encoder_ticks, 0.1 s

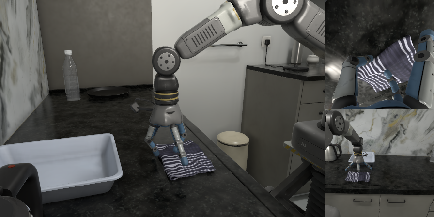R joints 12 51 73 0 57 158, 487 -101 854, -1 0 -100, -99 -16 1, 38, tips 0 -28 123, 96 0 109, 0 24 123, -96 0 109. Torso joints 184. Camera 636 452 1134, -23 -93 -28, -97 25 -1
2188,2624,2873,2050,2699,3848,38,0,-28,123,96,0,109,0,24,123,-96,0,109,184

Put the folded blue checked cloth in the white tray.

2188,2627,2874,2050,2694,3847,31,0,-24,122,95,0,108,0,19,121,-95,0,108,184
